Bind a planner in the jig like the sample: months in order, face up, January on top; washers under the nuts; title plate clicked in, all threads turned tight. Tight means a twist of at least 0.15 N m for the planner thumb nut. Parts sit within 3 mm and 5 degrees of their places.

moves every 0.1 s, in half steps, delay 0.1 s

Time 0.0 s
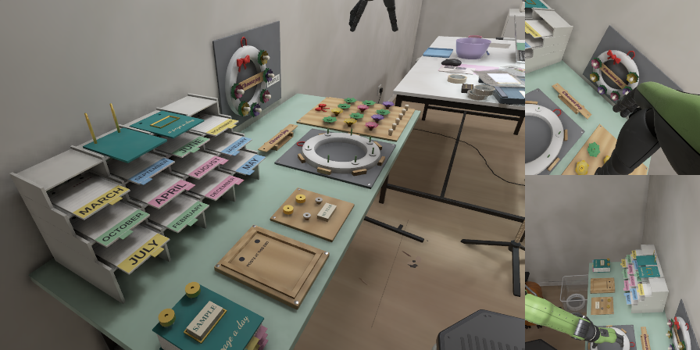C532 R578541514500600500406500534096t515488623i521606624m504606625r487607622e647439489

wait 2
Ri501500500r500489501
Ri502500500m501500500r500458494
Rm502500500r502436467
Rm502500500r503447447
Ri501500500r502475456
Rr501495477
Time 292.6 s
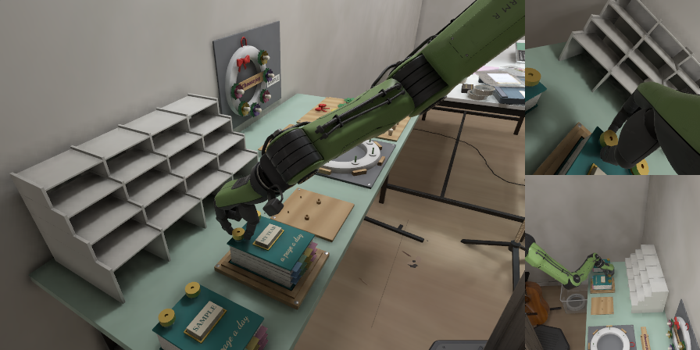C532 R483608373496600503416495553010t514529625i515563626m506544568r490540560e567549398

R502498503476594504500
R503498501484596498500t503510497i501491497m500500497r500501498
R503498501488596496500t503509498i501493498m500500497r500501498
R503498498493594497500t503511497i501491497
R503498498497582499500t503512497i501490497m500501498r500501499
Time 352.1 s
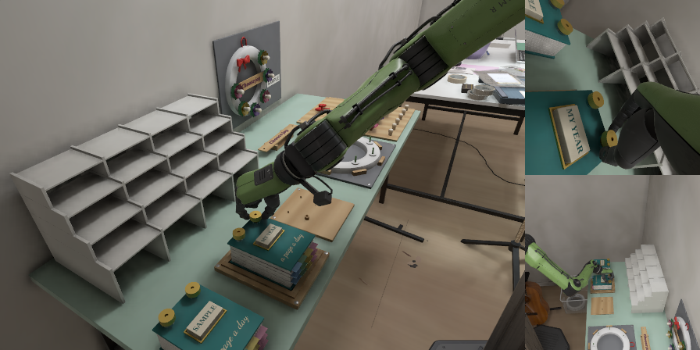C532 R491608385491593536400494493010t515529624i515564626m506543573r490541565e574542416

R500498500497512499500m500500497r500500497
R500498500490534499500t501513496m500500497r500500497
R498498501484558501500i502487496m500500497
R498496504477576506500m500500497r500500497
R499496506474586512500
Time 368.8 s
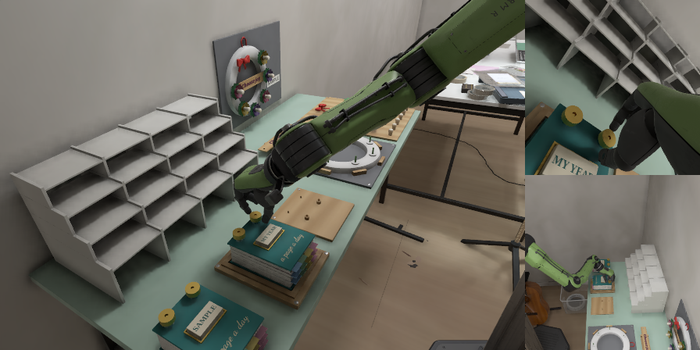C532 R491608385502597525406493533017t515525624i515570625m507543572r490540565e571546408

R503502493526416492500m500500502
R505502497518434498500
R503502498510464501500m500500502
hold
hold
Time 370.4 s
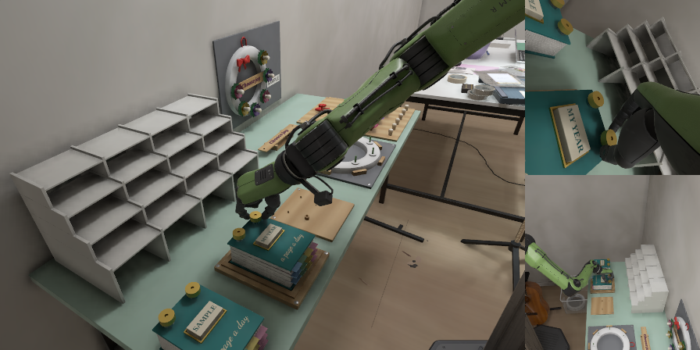C532 R491608385494594534400494500009t515530624i515565625m507543572r490540564e574543415

R498498501482558502500t500506498m500500497r500500497
R499498506476578507500m500500497r500500497
R500496507473590511500t502506499m500500497
R502498506474594515500m500500497r500500497
R503498505481596515500
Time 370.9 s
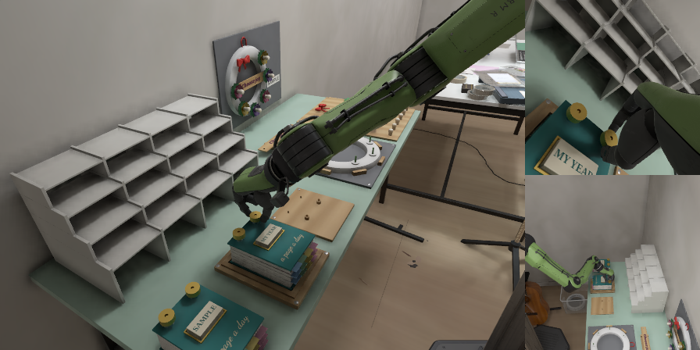C532 R491608385503599513425494566009t514530624i515565625m507544568r490540560e569547404

R504498502487596509500m500500497r500501498
R503498501493598504500
R500498500498600501500
R500498500502598506500t504506498m500501499r500501499
R502498499508596516500
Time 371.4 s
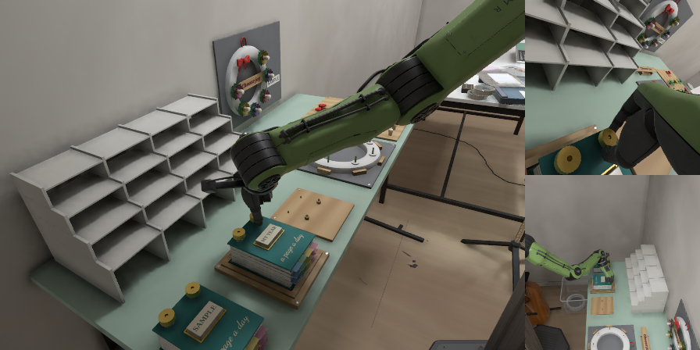C532 R491608385504600504509496600009t513530624i515565625m507544565r490541558e556545383

R504498499510586522500
R502498499512566526500
R500498500510542522500
R497498502505518511500
hold
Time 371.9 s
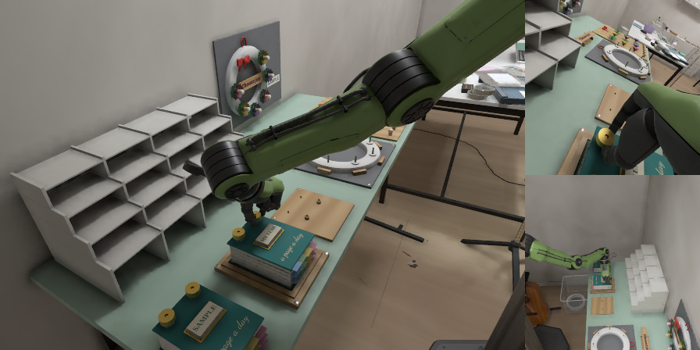C532 R492608384491599513559494581008t513531623i515563625m507545565r490542557e549541373

hold
Rt504504499i500497499
Rt501501500i500499500
Rt500499500i500501500
Rt500498500i500502500
Rt501497500i500503500
Rt501497500i500504500
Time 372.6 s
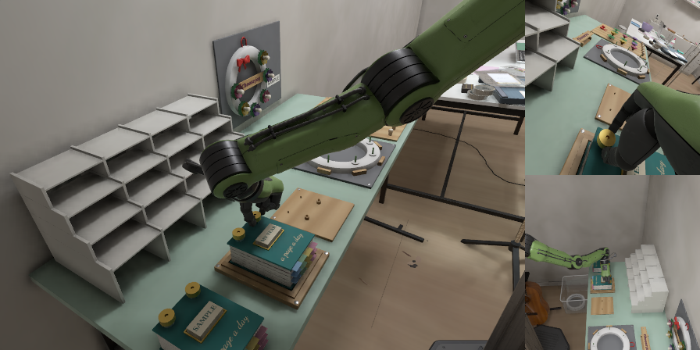C532 R492608385491599513559495581012t513528624i515565625m507545565r490542557e549541373

Rt501497500
Rm500500501r500500501
Rt501498500i500502500m500499505r500499504
Rm499500506r500499505
R500496500t501498501m499500506r500498506
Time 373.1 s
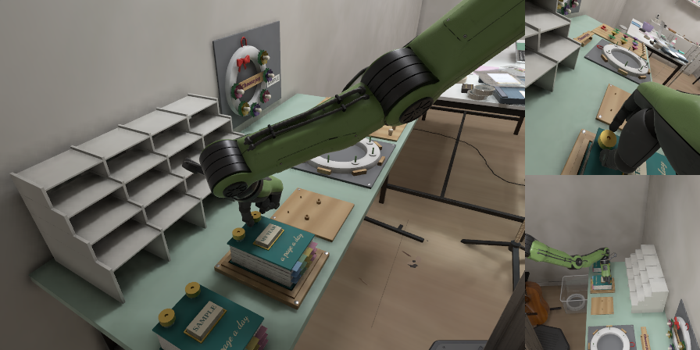C532 R491608385491599513558495581017t514525624i515569625m507544569r490541561e549540373

R502476499503498501500i500501500m500500505r500499505
R502460499504498499500
R503470501m500500502
Rm500500501
R500500500
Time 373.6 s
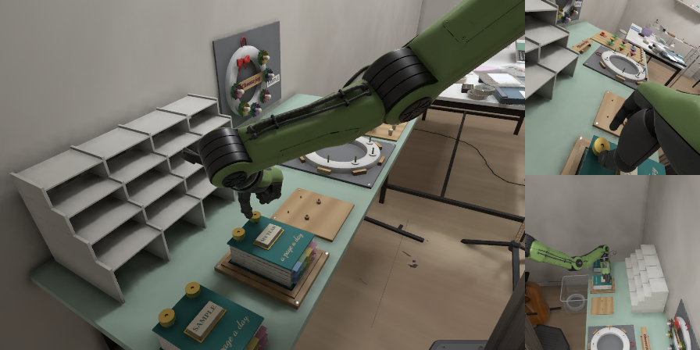C532 R492602385491598515558493581019t514523625i515571625m506544573r490540566e550541376

Rm500500501
hold
hold
R500498500
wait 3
Rt501499500i500502501m500500501
Rt500492501i501510502m499501511
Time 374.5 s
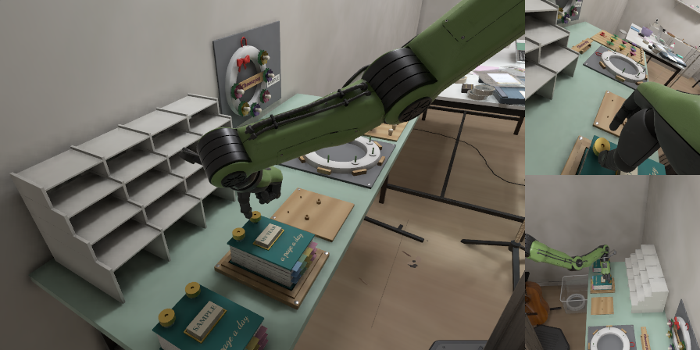C532 R491602385491598515558493581019t515523625i515571625m507544574r490540566e550541376

Rt500479502i503522502m498510532
Rt500470499i507529499m497543547
Rt501473497i506524497m498558539
Ri506514497m502548520
Rm503529503
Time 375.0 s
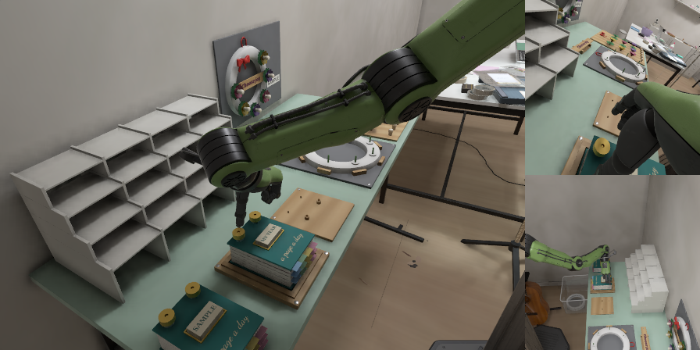C532 R491602385491598515558493581094t515491624i522604625m504595626r490540566e550541376

hold
hold
hold
Rt500504501i500498501m500499500
Rt500515501i500490501m500490500
Rt500516501i500489501m500488500
